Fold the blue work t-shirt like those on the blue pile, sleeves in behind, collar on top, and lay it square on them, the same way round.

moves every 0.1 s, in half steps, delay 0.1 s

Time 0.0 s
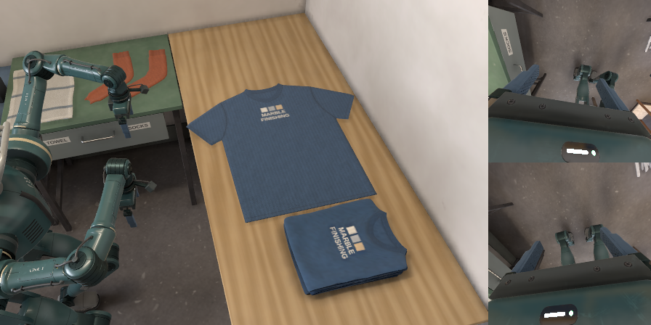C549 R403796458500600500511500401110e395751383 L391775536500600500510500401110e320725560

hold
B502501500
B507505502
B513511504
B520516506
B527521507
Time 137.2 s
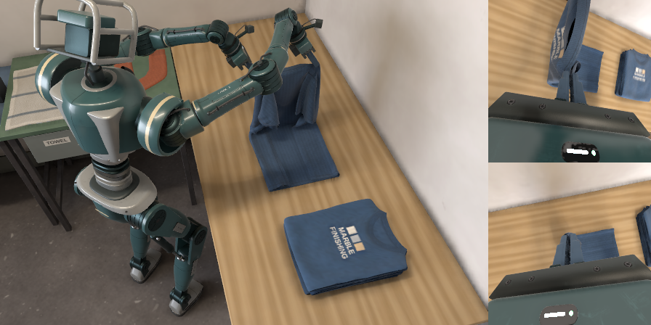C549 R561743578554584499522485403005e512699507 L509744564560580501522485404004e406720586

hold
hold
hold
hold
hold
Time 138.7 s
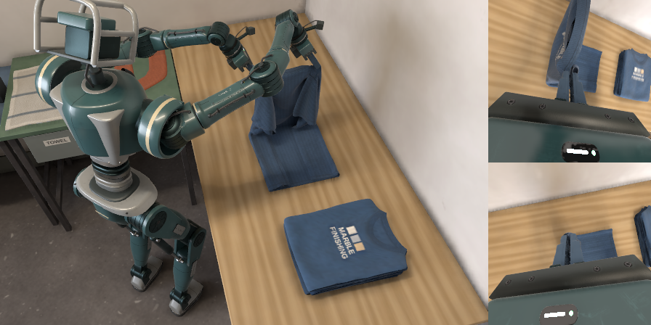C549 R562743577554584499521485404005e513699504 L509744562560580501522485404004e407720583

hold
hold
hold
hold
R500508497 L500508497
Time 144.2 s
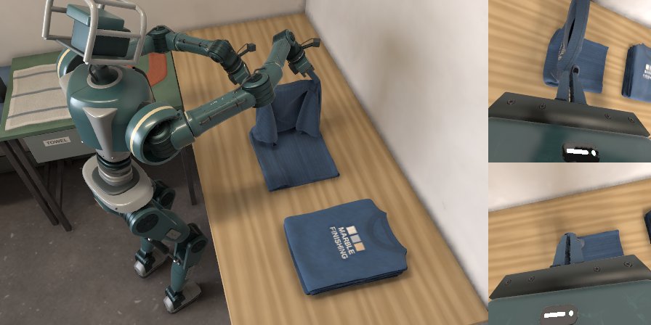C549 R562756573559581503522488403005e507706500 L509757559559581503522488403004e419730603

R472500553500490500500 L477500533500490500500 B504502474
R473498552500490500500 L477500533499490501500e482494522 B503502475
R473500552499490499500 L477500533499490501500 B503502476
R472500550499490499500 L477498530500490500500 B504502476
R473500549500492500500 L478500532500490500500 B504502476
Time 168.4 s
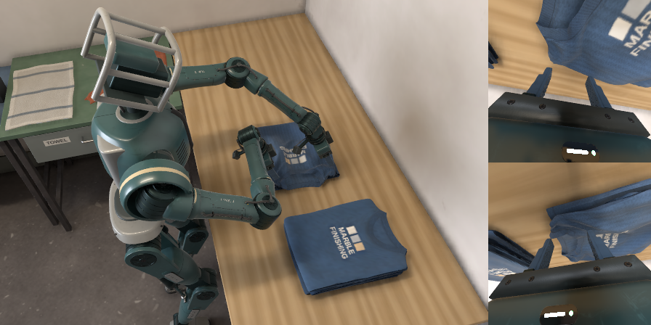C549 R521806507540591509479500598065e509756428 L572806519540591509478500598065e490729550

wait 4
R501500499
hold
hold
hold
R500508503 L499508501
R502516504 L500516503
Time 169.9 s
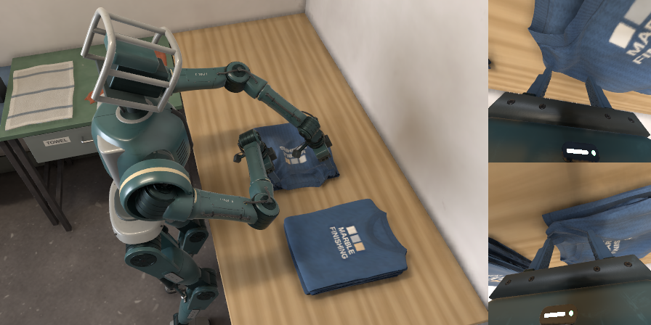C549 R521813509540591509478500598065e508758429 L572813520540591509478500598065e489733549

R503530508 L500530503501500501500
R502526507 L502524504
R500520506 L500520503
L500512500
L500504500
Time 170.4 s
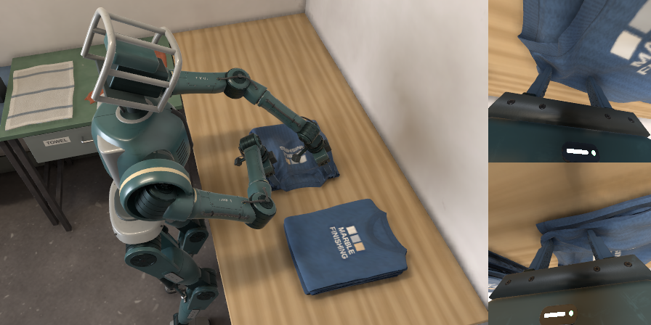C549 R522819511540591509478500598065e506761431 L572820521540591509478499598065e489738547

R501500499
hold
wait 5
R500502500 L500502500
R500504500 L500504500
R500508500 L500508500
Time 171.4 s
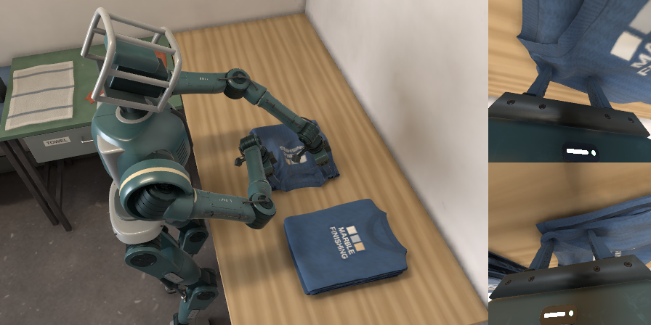C549 R522820511540591509478500598065e506761431 L572820521540591510478499598065e489738547

R500508500 L500508500
R500508500 L500508500
R500508500500498500500 L500508500
L500508500
R499506499500500500500 L500508500
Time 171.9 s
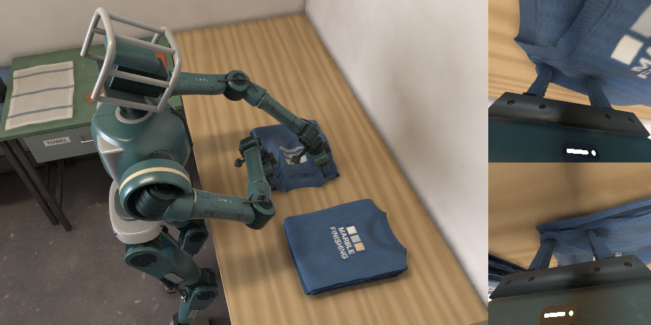C549 R522821511540591509478500598065e505761431 L572822521540591510478499598065e489739546

hold
hold
R500508500 L500506500
hold
L500508500
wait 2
L500508500
hold
R500508497
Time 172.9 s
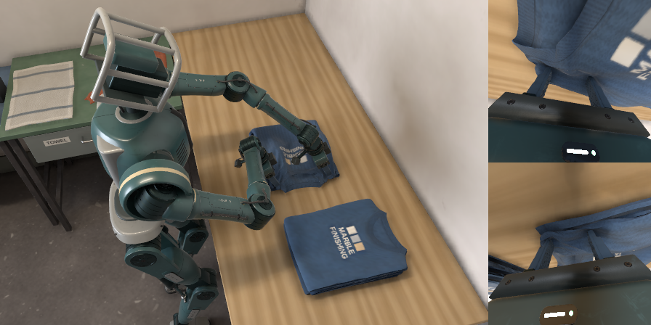C549 R522821511540591510478499598065e505761431 L572823521540591510478499598065e489740545

hold
hold
R500508500
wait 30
R499508499499500501490 L500508500499500501490
R500508500501500501490 L500510500499500501490
R500508500501500501490 L500510500500500500490
L500508500500500500490
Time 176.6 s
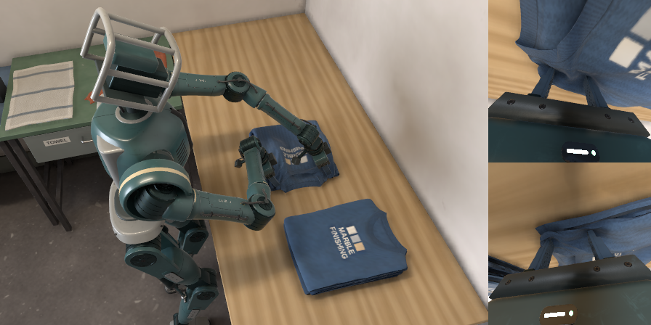C549 R522821511540591511478498598065e505762430 L572823520540591509478500598053e489740545

L499508501499500501490
R500510500499500501490 L499510501500500503490
R500510497499500501490 L499510501501500501490
R500508497499500501490 L499510501500500500490
R500508497499500501490 L499510501500500500490
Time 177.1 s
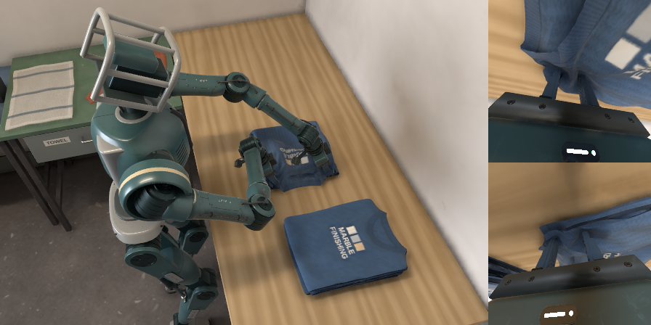C549 R522821511540591511478498598044e505762430 L572823520540591509478500598030e489740545

R501508499499500501490 L499510501500500503490
R501510499499500501490 L499510501500500503490
R501508499499500501490 L499510501499500501490
R500508497500500500490 L499510501500500500492
R501508499500500500490 L499510501501500501494
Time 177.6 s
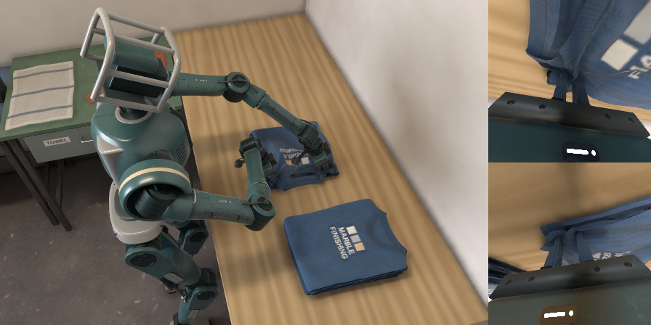C549 R522821511540591511478498598022e505762430 L572823520540591509478500598010e489740545

R501508499499500501490 L499510501501500501495
R500508500499500501491
R500508500497500500494
R499508499499500501495
L497510503500500503490
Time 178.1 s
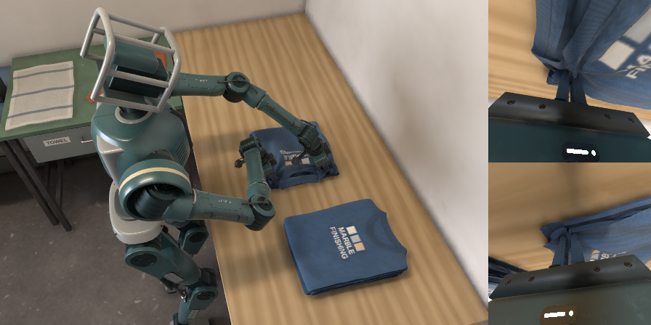C549 R522821511540591510478498598007e505762430 L572823520540591509478500598005e489740545

R500508500500500500500
hold
hold
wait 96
R500502500 L499502504
R500492500 L499494504
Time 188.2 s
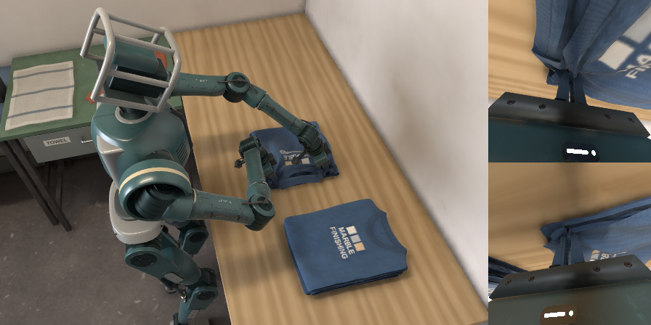C549 R522821511540591511478498598007e505762430 L572823520540591509478500598004e489740545

R500484500 L499484504
R499478501499500501500 L500476503
R499474504 L500472503499500499500
R499472504500500503500 L500474500
R500476503 L500476503
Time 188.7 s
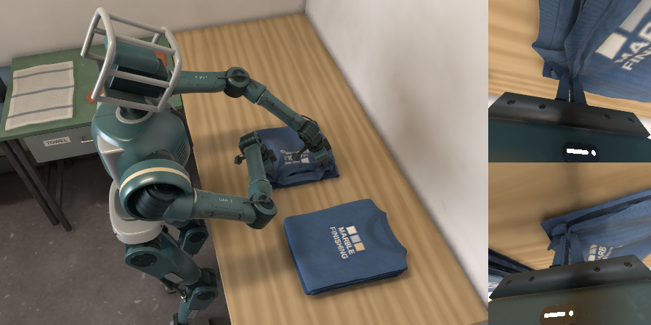C549 R522816511539591510478499597006e506760431 L572818521540591509478500598004e489737548

R501482501 L500480500
R500490500 L500490500
R500496500
hold
L500500500
hold
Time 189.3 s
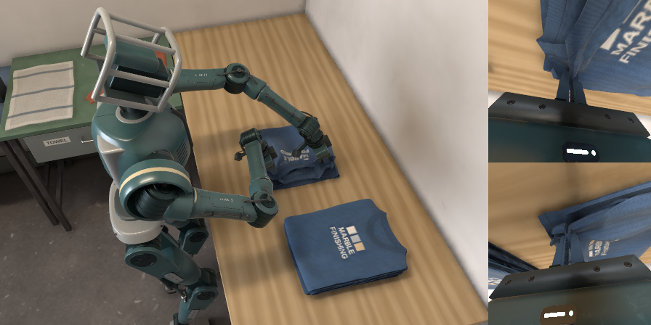C549 R522813511539592510478499598006e507758431 L572814521540591509478500598004e489735550

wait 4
R499502507 L499502507
R496504516 L498504514
R495506520 L495506520
R495506523 L495506523
R494506527 L494506524
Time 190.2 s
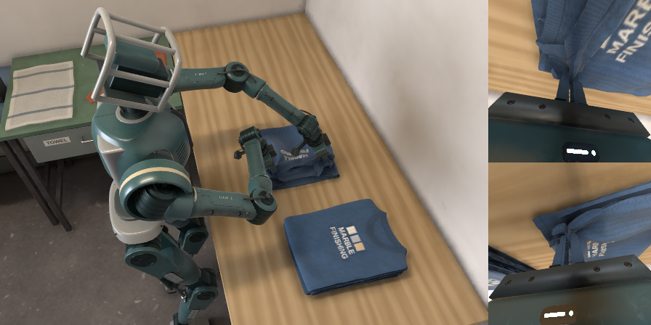C549 R521814515539592510478499598006e506759433 L571815524540591509478500598004e488735552

R495508528 L494508527
R495508528500500497500 L494508527
R492508529 L495508528
R491508527 L494506527e498496514
R492508526 L495506526
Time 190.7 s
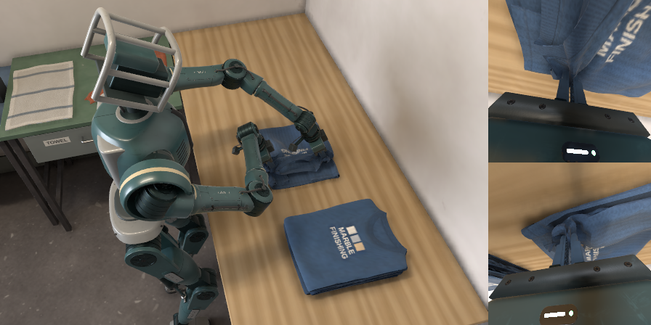C549 R519815522540591510478499598006e504759441 L570817531540591509478500598004e486735557

R496506521 L496504521
R498504517 L498506517
R498502511 L499504510
hold
R500502500
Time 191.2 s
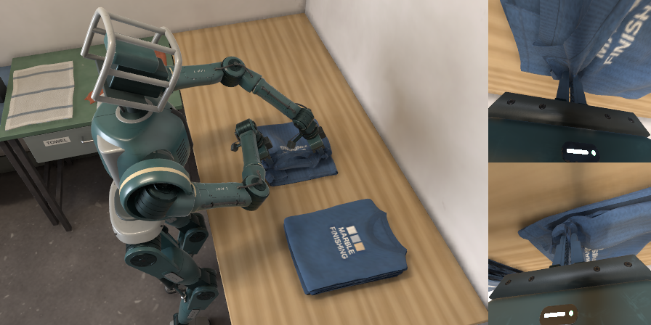C549 R518816526540591510478499598006e501759446 L569818536540591509478500598004e485735560

hold
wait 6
R500502500501502501540 L500500500500498500540
R500502500501502501540 L500502500500498500540
R501502496501500501540 L503502497503500500540
R503500491500500500540 L503502491503500500540
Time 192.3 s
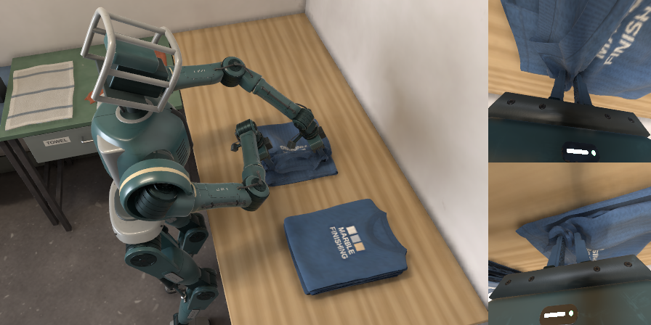C549 R518817526539591510479498598023e501759446 L569818536540591509477500597021e485735559

R504500487500500500540 L504498487500500500540
R502498486500500500540 L502498486500500500540
R504494484503500500534 L502494483501500501536
R504490481 L504492481
R505488480 L505486480
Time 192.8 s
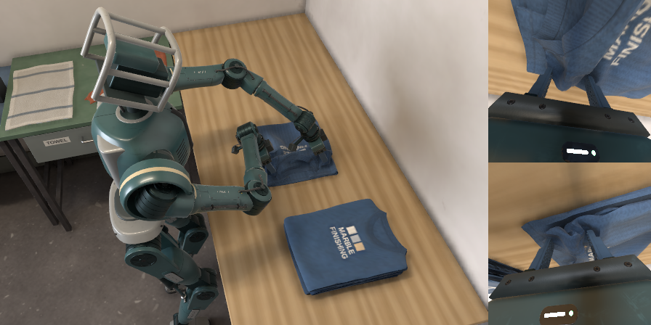C549 R519816523539591511479497598068e503759442 L569817532539591510477498597066e486735557

R504486481 L504484481
R504482484 L504482484501500499500
R502482486 L502482486
R502484489501500501500 L502484486501500501500
R501486490 L502486489
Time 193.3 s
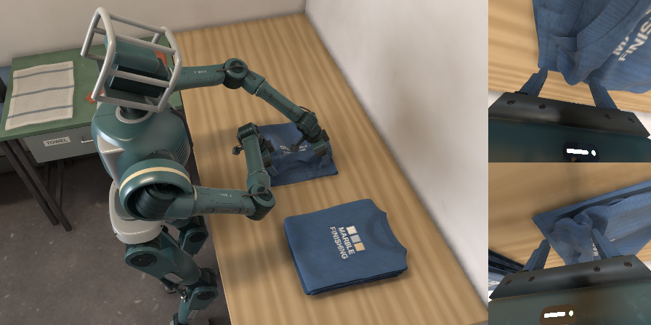C549 R520812518539591512478497598080e505758437 L570813528539591511477498597080e487733555

R503488491 L503488491
R501492496 L501492496
R501496499 L501496499501500499500
hold
hold
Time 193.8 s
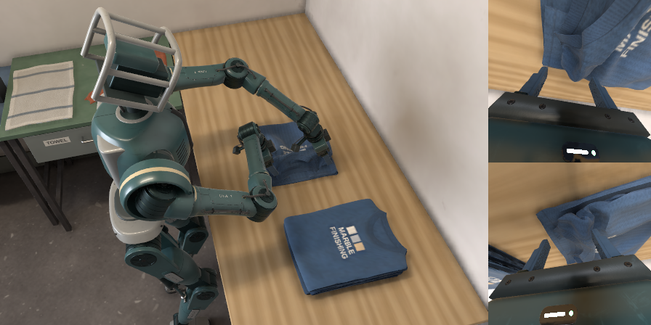C549 R521810517539591512479496598080e506757435 L571811526539591512477497597080e488732553

hold
R497504497503500500487 L500504492501502501487
R496508493 L501508484
R497514492503498500500 L501514484
R497518494 L500518489
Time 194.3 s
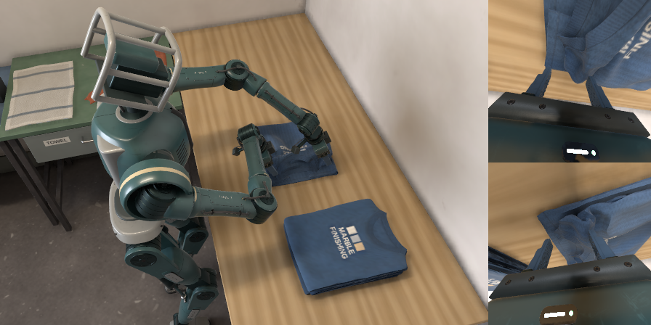C549 R520811516539591514478495598067e506758434 L571812524539591512478496598067e488732552

R496520499500500500500 L500522494
R496520502 L500522500
R497522506 L499522504
R497522509 L497520506
R497520509 L499520504
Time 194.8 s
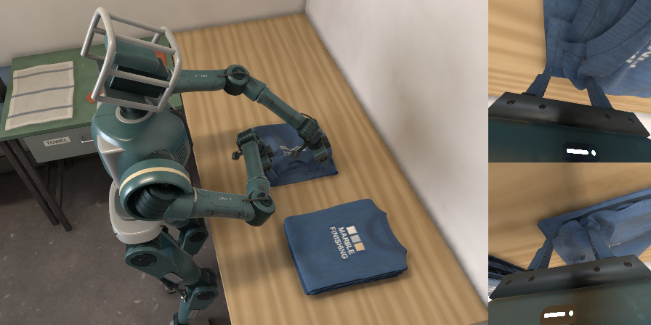C549 R519816516539591514478494597067e505760433 L571817524539591512478496598067e489736549

R499518507 L500516506
R499514504 L500512503
R499510504 L500510503
hold
hold
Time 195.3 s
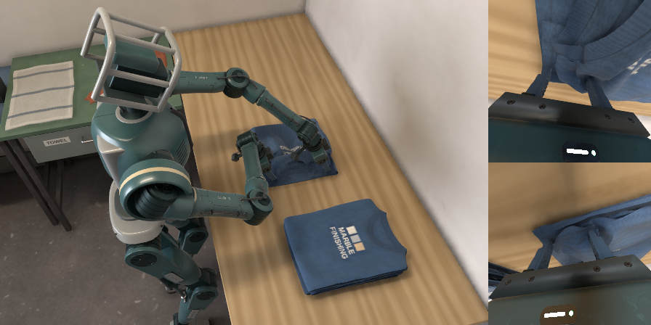C549 R519819518539591514478494597067e504762435 L571821525539591512478496598067e488738549

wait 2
R500504500 L500502500
R500506500 L500506500
L500508500
R501504501 L500508500
R503506500 L501508501
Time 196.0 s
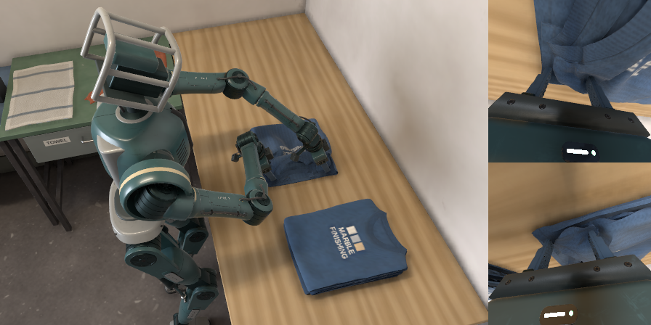C549 R519820518539591514478494597067e503762435 L571822525539591512478496598067e488739548

R501506499
R501506499 L500506500
R500506500 L500506500
R500508500 L500508500
L500508500
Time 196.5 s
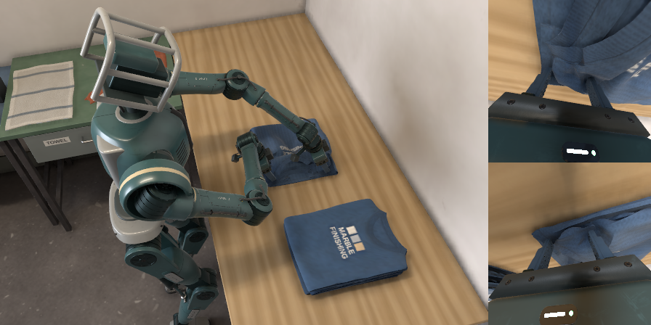C549 R519821518539591515478494597067e503762435 L571822525539591513478496597067e488740548

L500508500
R501508499 L500510500
hold
R501508499
hold
R501510499 L500510500
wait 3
R501510499499500501500 L500510500499500501500
L500512500501500501500
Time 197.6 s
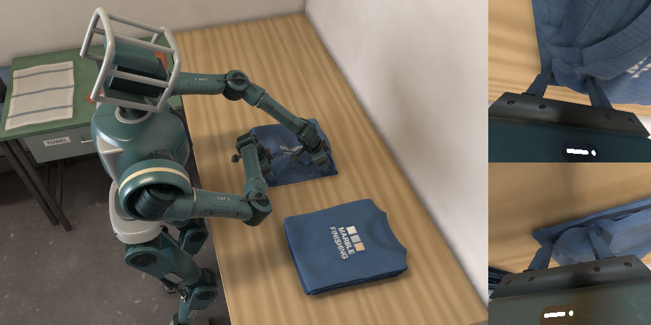C549 R519821518539591515478493597067e503763435 L571823525539591513478495597067e488740547

R501510499501500501500 L500512500503500503500
R501510499501500501500 L500512500
R501510499501500501500 L500512500501502501500
R501510499501500501500 L499512501501502501500
L499512501501500501500
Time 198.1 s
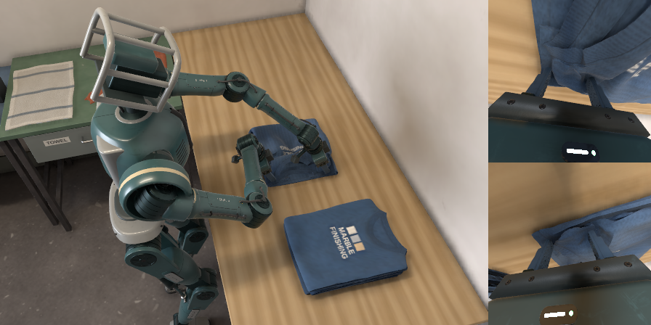C549 R519821518539590518478490597067e503763433 L571823524538591516478492597067e489740545

R501510499
hold
hold
hold
R501512499
hold
R501510499
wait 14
R501512499499502501469 L500514503499500501469
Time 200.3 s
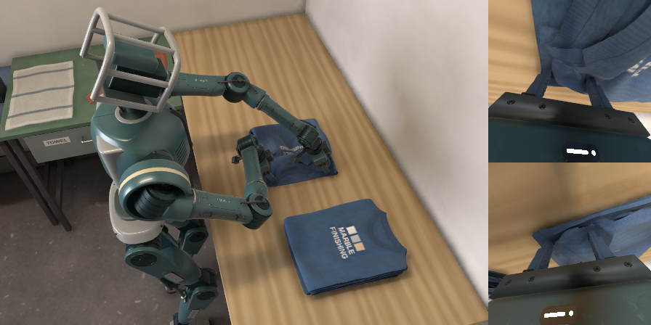C549 R519821518539590519478489597067e503763433 L571823524538591517478491597067e489740545

hold
R501510499500500503500 L499512501501502501500
R501510499501500501500 L499512499
R503510497501500501500 L500512497501500501500
R503510497501500501500 L499512499501500501500
